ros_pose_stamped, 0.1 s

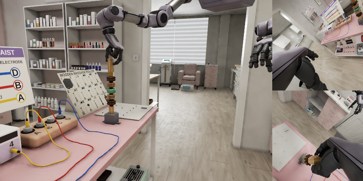R 588 -302 1105, 22 -31 -93, -55 75 -37, 28, tips 15 25 124, 22 67 125, 5 68 125, -11 40 64, -27 37 58. L 292 316 1098, 20 14 -97, -97 19 -17, 96, tips 15 12 123, 26 -105 124, 5 -106 125, -16 -106 122, -40 -102 103. Base. Camera 1165 587 1141, -63 -75 -18, -77 64 1
right_pose: {position: {x: 0.5883, y: -0.3024, z: 1.1046}, orientation: {x: -0.305, y: 0.933, z: -0.182, w: 0.056}}
right_gripper: {position: 0.0280}
right_thumb: {thumb_x: 0.0146, thumb_y: 0.0246, thumb_z: 0.1240}
right_index: {index_x: 0.0223, index_y: 0.0672, index_z: 0.1252}
right_middle: {middle_x: 0.0050, middle_y: 0.0680, middle_z: 0.1250}
right_ring: {ring_x: -0.0114, ring_y: 0.0401, ring_z: 0.0635}
right_little: {little_x: -0.0270, little_y: 0.0374, little_z: 0.0576}
left_pose: {position: {x: 0.2920, y: 0.3160, z: 1.0978}, orientation: {x: -0.635, y: 0.763, z: -0.010, w: 0.125}}
left_gripper: {position: 0.0960}
left_thumb: {thumb_x: 0.0150, thumb_y: 0.0120, thumb_z: 0.1231}
left_index: {index_x: 0.0259, index_y: -0.1054, index_z: 0.1244}
left_middle: {middle_x: 0.0050, middle_y: -0.1062, middle_z: 0.1253}
left_ring: {ring_x: -0.0161, ring_y: -0.1063, ring_z: 0.1217}
left_little: {little_x: -0.0397, little_y: -0.1020, little_z: 0.1032}
base: {forward: 0.0000, left: 0.0000, turn_left: 0.000}

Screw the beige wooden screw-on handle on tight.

right_pose: {position: {x: 0.5893, y: -0.3032, z: 1.1047}, orientation: {x: -0.138, y: 0.971, z: -0.192, w: 0.026}}
right_gripper: {position: 0.0130}
right_thumb: {thumb_x: 0.0171, thumb_y: 0.0435, thumb_z: 0.1194}
right_index: {index_x: 0.0213, index_y: 0.0579, index_z: 0.1232}
right_middle: {middle_x: 0.0050, middle_y: 0.0570, middle_z: 0.1221}
right_ring: {ring_x: -0.0114, ring_y: 0.0402, ring_z: 0.0605}
right_little: {little_x: -0.0270, little_y: 0.0373, little_z: 0.0556}
left_pose: {position: {x: 0.2920, y: 0.3158, z: 1.0979}, orientation: {x: -0.635, y: 0.763, z: -0.010, w: 0.125}}
base: {forward: 0.0003, left: -0.0001, turn_left: 0.000}
